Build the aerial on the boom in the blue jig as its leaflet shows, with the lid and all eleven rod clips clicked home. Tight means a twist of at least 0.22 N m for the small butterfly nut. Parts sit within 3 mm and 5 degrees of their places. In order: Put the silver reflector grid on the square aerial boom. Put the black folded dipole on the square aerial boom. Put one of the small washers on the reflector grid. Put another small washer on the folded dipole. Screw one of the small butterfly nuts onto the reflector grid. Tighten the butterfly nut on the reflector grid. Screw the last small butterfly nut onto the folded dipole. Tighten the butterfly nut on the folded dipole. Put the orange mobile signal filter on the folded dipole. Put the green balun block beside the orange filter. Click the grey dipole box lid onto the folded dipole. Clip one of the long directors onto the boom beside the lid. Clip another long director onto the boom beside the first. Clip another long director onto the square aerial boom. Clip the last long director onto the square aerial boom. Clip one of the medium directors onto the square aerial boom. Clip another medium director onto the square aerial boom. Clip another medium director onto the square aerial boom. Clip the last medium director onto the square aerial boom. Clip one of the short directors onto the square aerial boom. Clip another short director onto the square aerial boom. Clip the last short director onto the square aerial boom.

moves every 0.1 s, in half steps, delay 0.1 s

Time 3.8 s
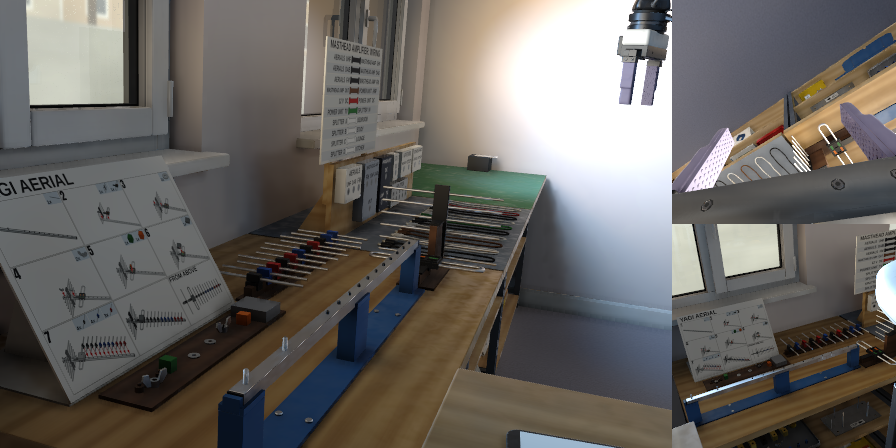C511 R640496570500600501432500426110e718471537

hold
B503499502
B512498508
B524497517
B536495526
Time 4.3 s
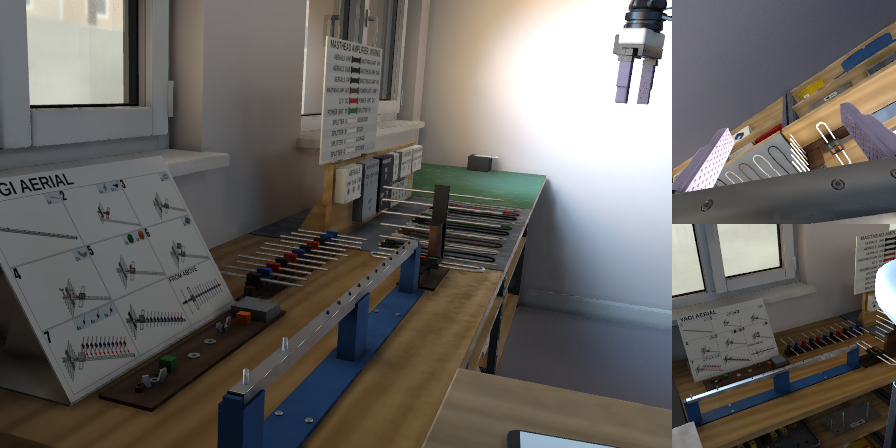C511 R637496571499600501433500425110e716471539

B546494534
B554493540
B561493545
B566492548
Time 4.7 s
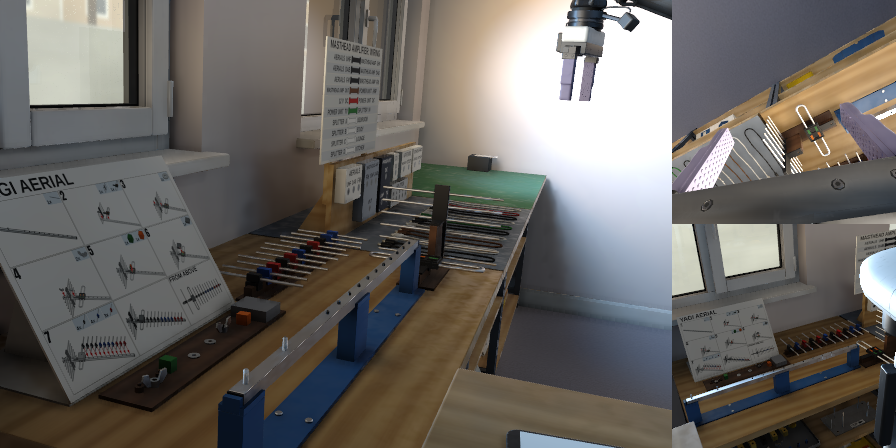C511 R609496577499600501441500419110e694471552

B568492549
B567492549
B564493547
B560493544
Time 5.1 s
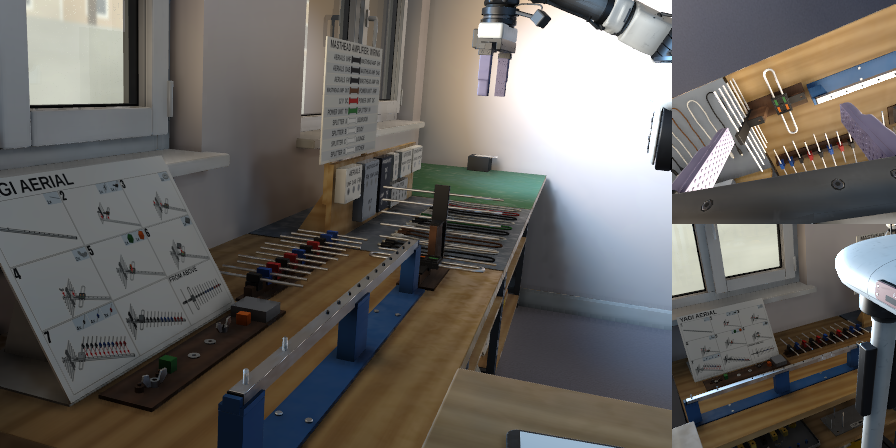C511 R570496582500600501454500411110e658471569

B553494539
B544494533
B534495525
B523497516
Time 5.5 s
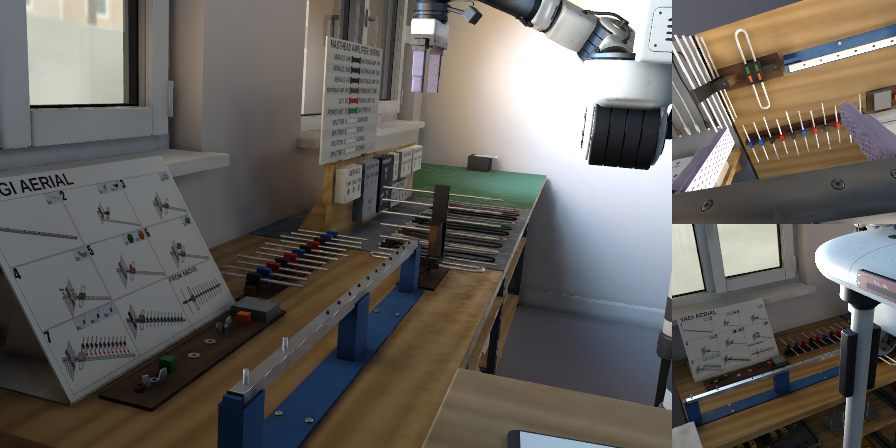C511 R540496581500600501463500407110e627470578

B511499508
hold
hold
hold
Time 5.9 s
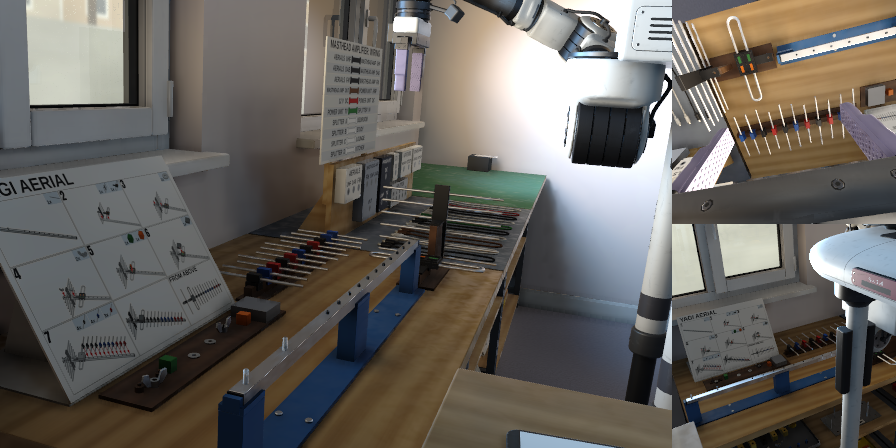C511 R534496580500600501465500406110e618470580

hold
hold
hold
R507508510500518500500
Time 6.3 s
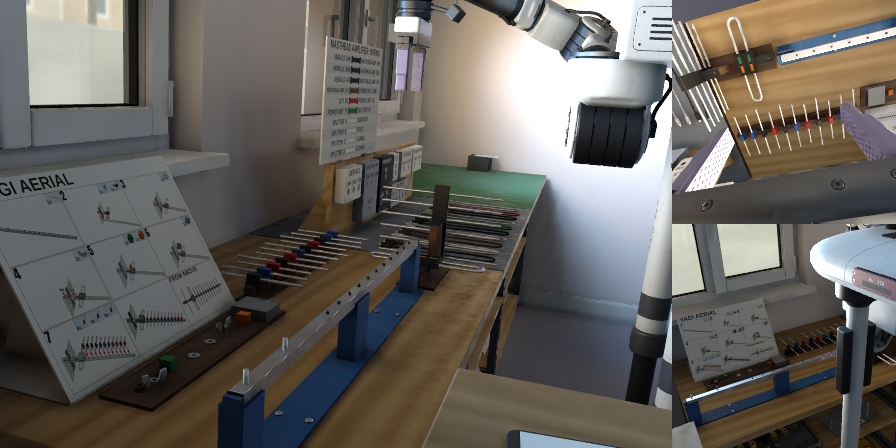C511 R534496580499600501465500406110e618471580

R511516521500538500460
R521526534500560500460
R527532542500576500460
R528536546500584500500e535488483
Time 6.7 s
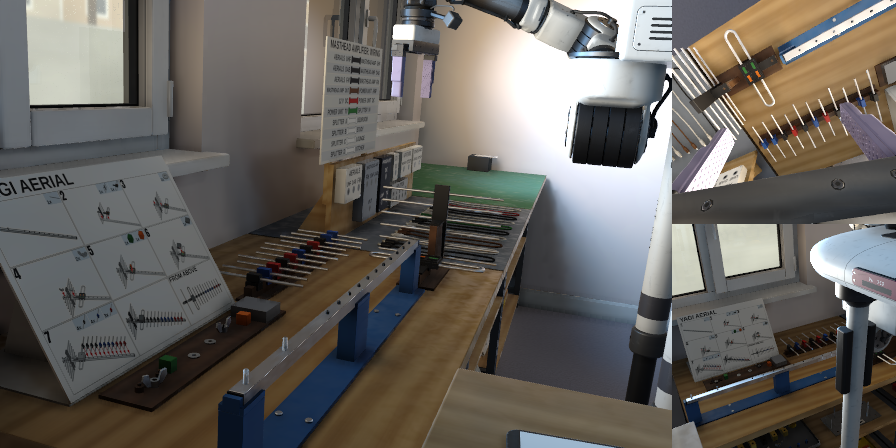C511 R537500586499600501438500422110e621470579

R529538548500586500460e532492486
R529538548502588499460e528508494
R531540550502590499460e524524502
R531540550500590500460
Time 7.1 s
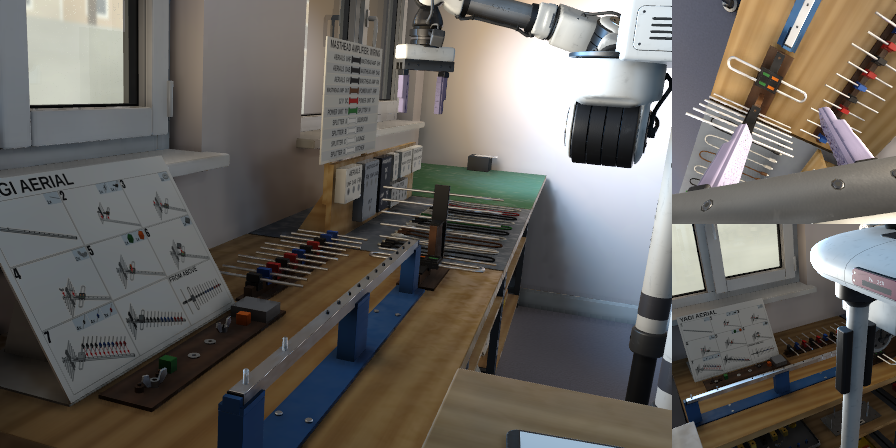C511 R543508596500600501403500474070e628470577

R531540550500588500500
R529540548503588500500
R529542548503588500500
R529542548500590500500
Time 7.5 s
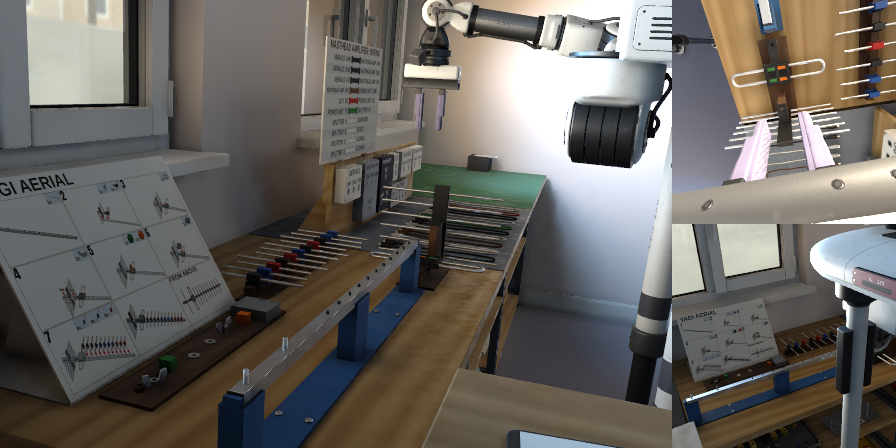C511 R549517606500600501407500537030e632472576

R531542550500590500500
R529542548500588500500e512522503
R529544548501588502500e510530507
R529548548500588500500e509526505
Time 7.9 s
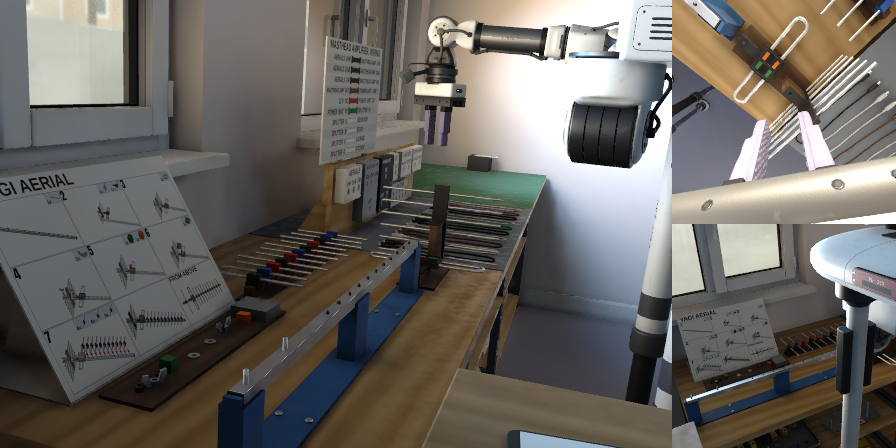C511 R556526616500600500448500586030e635474576

R529548548500588500500
R528550546502586499500
R527552545502580499500
R521550534500564500500
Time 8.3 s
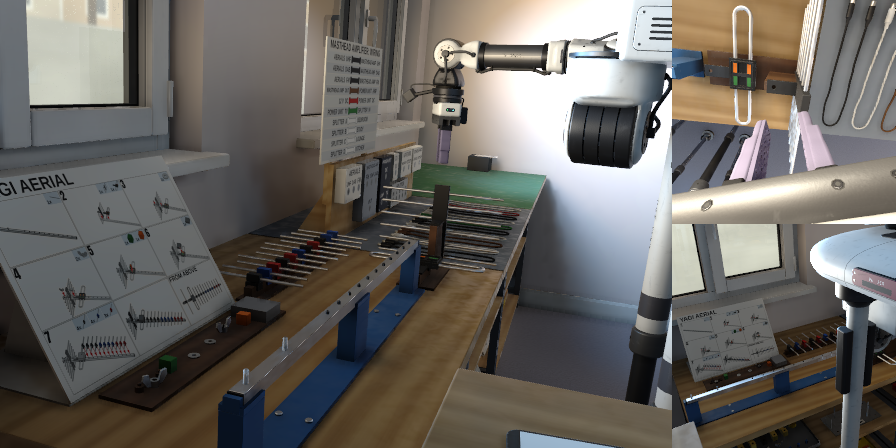C511 R562536626501600500509500600030e636478576

R514544525501544502500
R507526512501524502500
hold
hold
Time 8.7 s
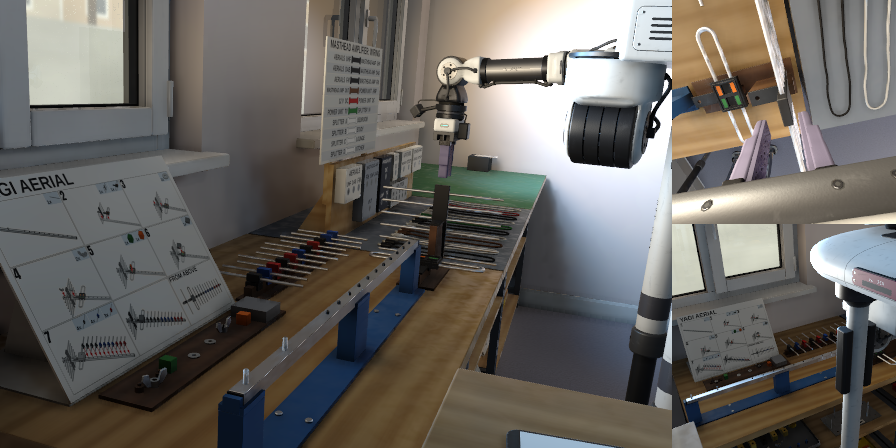C511 R564544631499600500536501593030e637481577

R500500500
R500502500
R498518504
R496536505502498499500
R496548505
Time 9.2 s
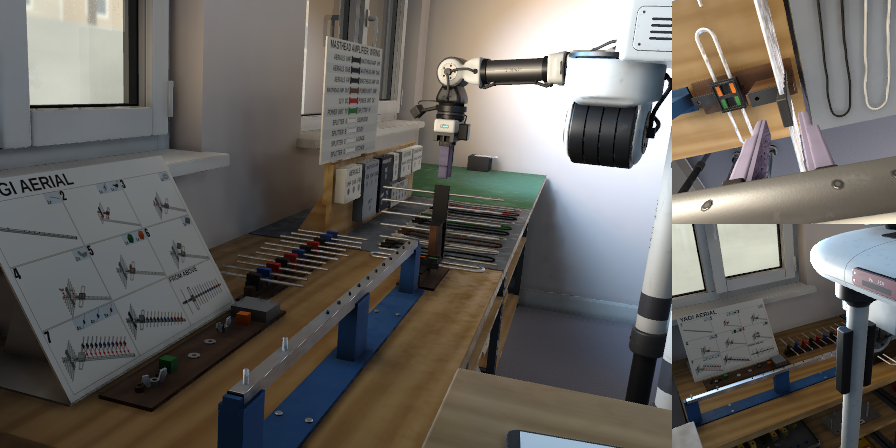C511 R564545631499600500536500593030e637482578

R498548501
R500542500
R499532498
R500518500
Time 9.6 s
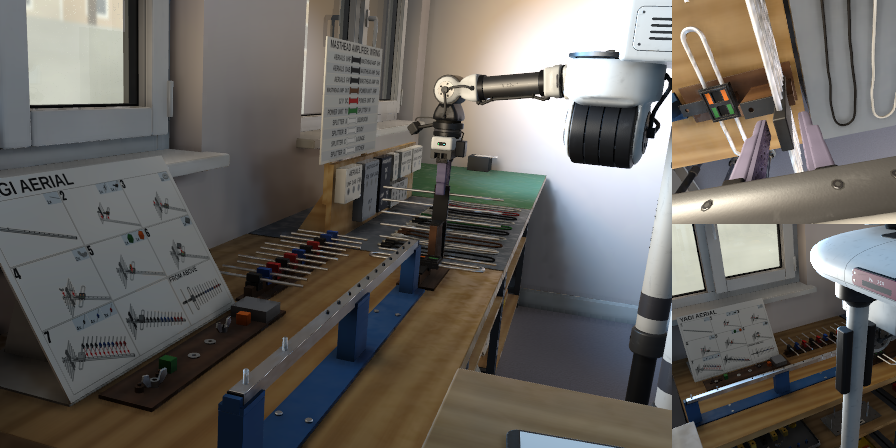C511 R564554632500600500535500594030e636486579

hold
hold
hold
R500500500500500500470
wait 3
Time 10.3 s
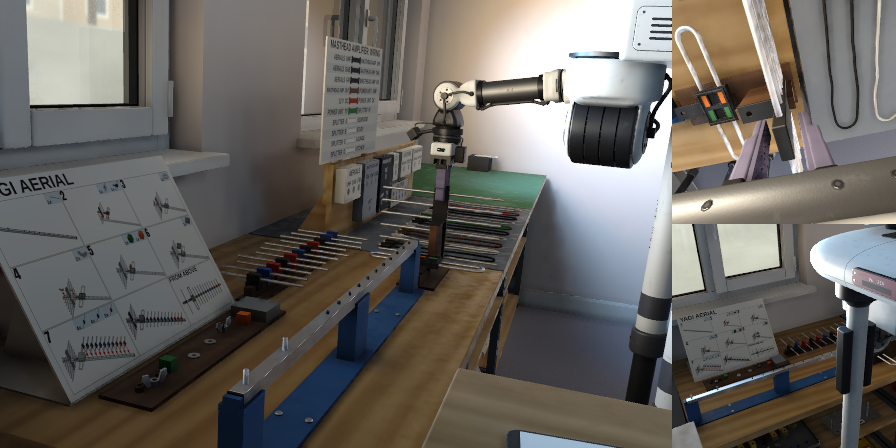C511 R564557632500600501535499594030e636487579

hold
hold
hold
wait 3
R500474500
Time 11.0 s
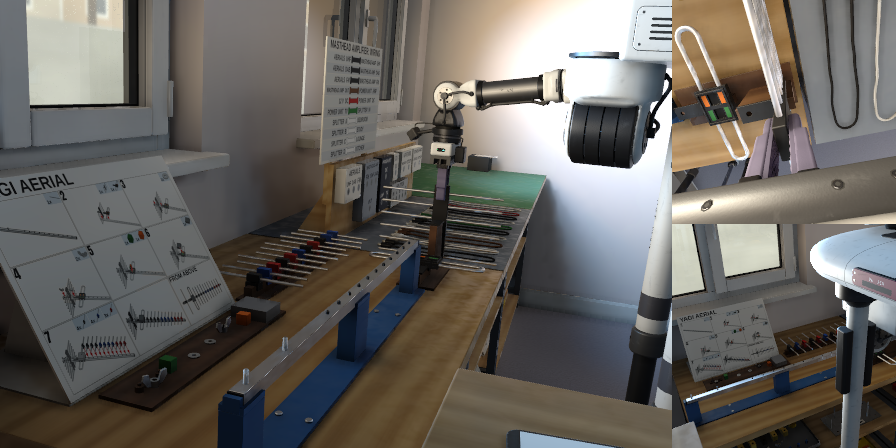C511 R564557632500600501535499594012e636487579

R500448500
R500424500
R500416500
R500412500
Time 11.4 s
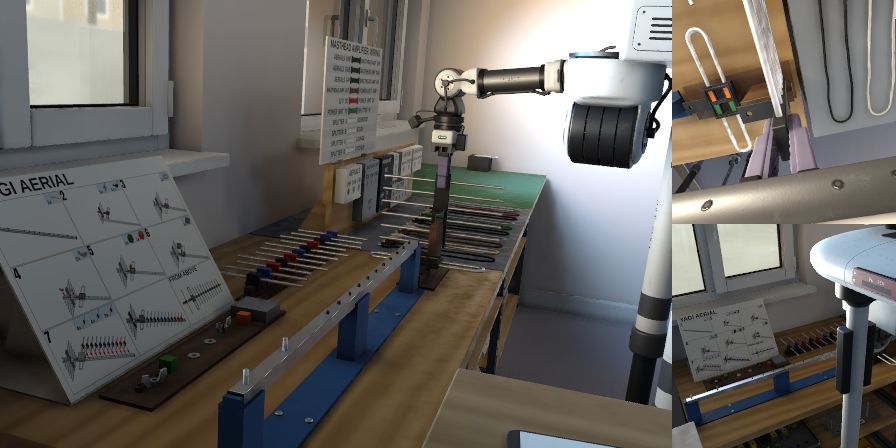C511 R564548632500600501535499594012e636483578

R499414498
R494426489
R489440473
R476448440e508494494
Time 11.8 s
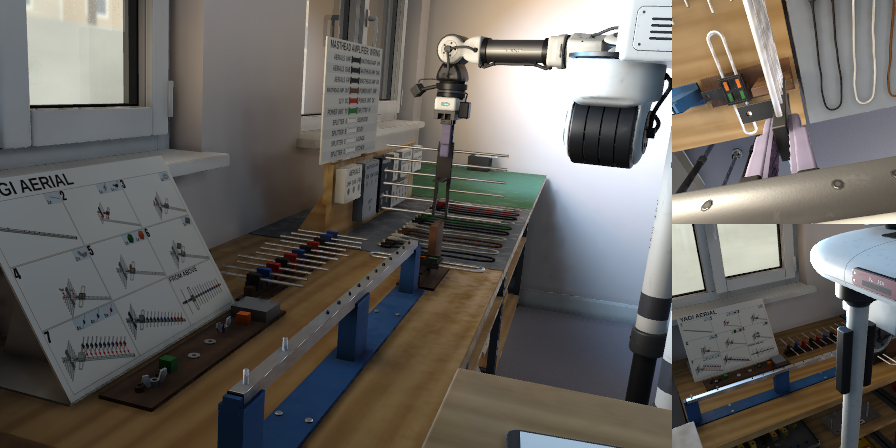C511 R563530631500600501535499594012e635475576

R465450411e511494491
R457458392497500500500e507484490
R454466381e502494496
R452474375e497500502
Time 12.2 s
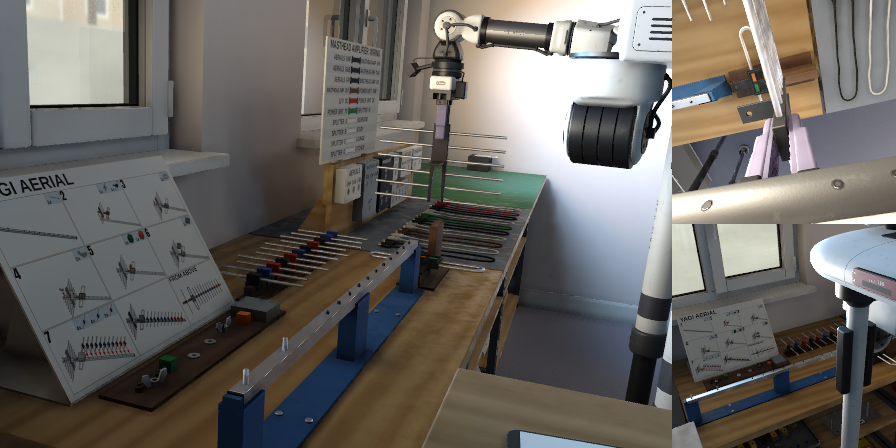C511 R557520614500600501535499594012e637471574

R451480374e488490501
R448482373e477498510
R450486372e468504517
R451490374e459496516
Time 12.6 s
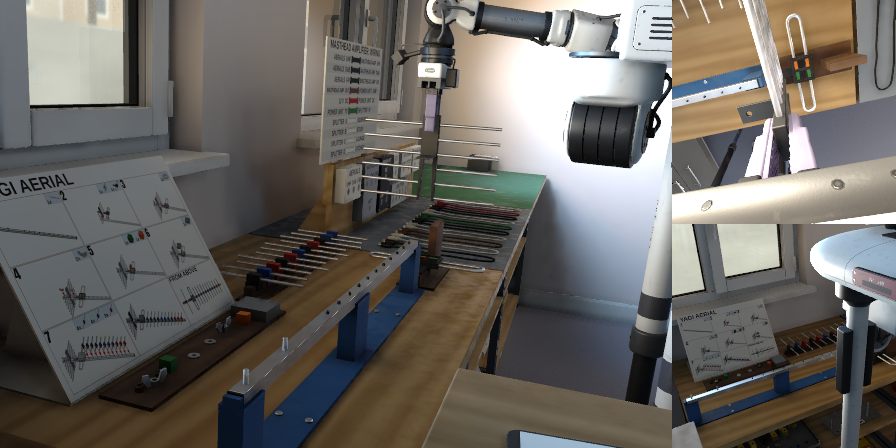C511 R547515588500600500535500594012e635470574

R451492374e444500523
R450494372e431498522
R448494373e417498523
R450496372e406494519
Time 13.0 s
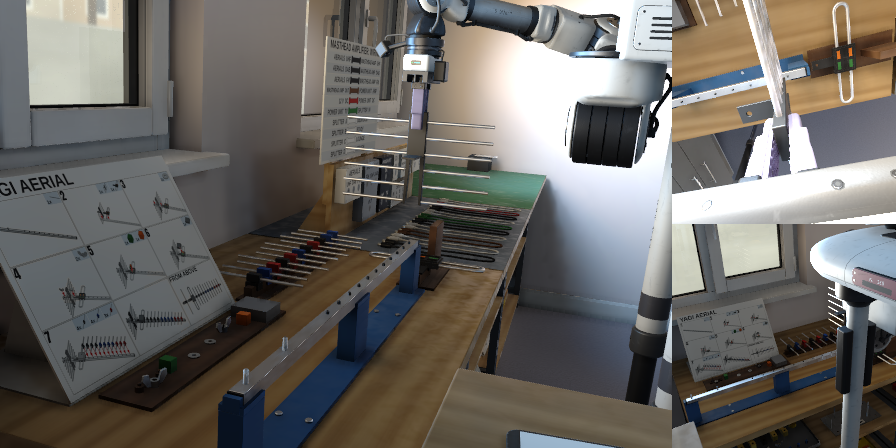C511 R537513562500600500535500594012e624470578

R450496372500500500500e399486512
R451500374e383492509
R449500375e371502506
R448502373e364500494
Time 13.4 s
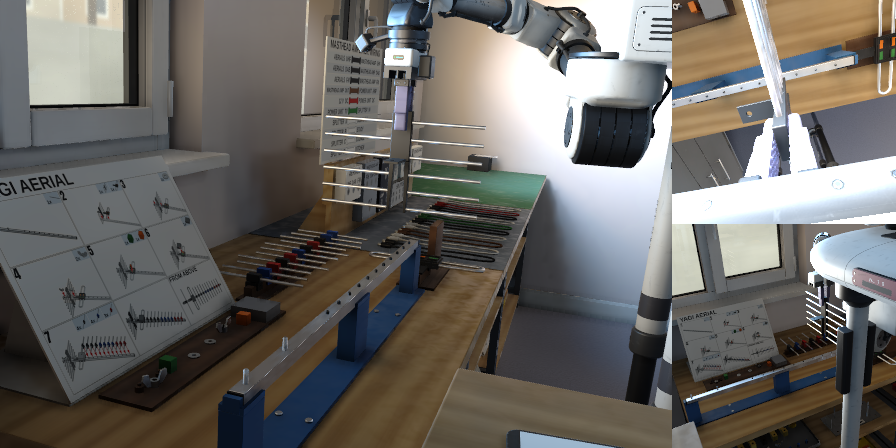C511 R527513536500600501535499594012e603468581

R448502373e359500480
R450502372e359500467
R451504374e353512457
R449506375e362506442
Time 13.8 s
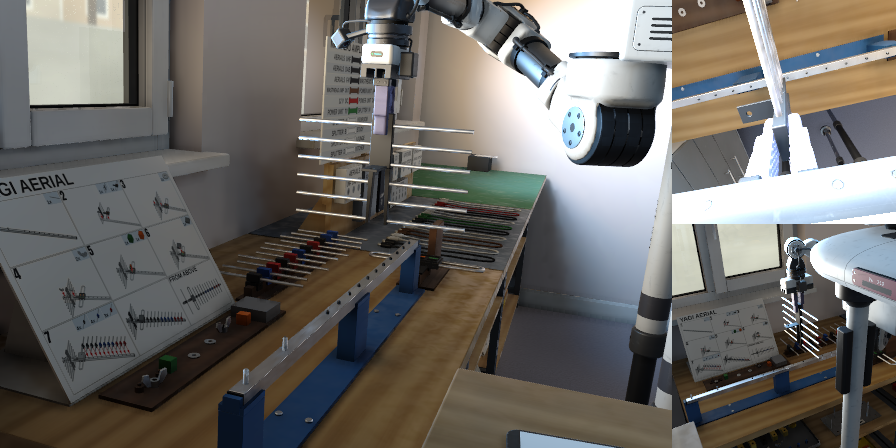C511 R516513509500600500535500594012e574468577

R449506375e365514430
R449508375e377508418
R451510374500500500500e394494408
R449510375e402498399
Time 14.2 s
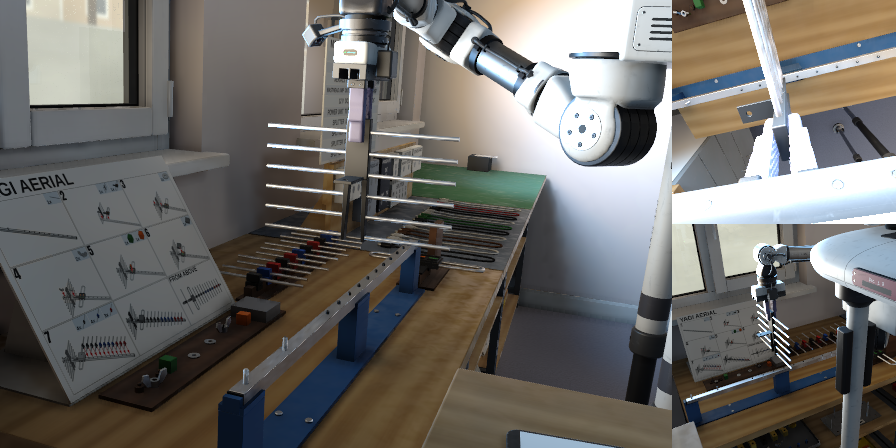C511 R506514483500600500535500594012e546470562

R449512375e402524396
R449514375e414524392
R451518377e431512387
R451520377e444506384
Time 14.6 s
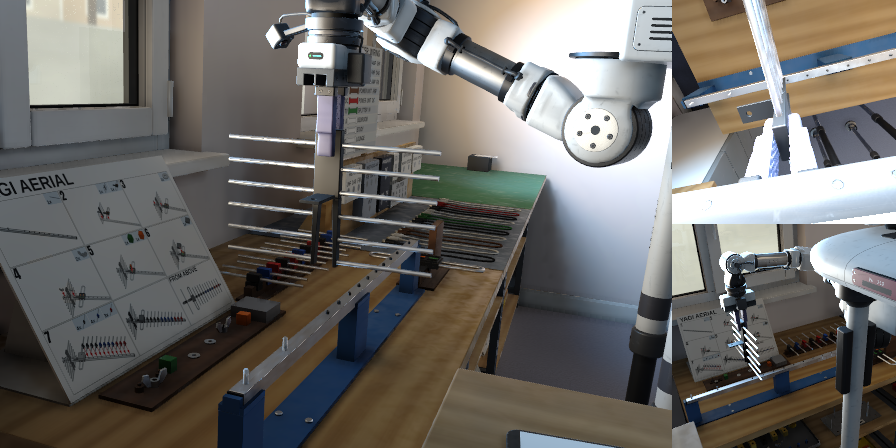C511 R496517457501600500535499593012e526472540

R449522378e453512383
R451528384
R454534394
R466538420500502503500
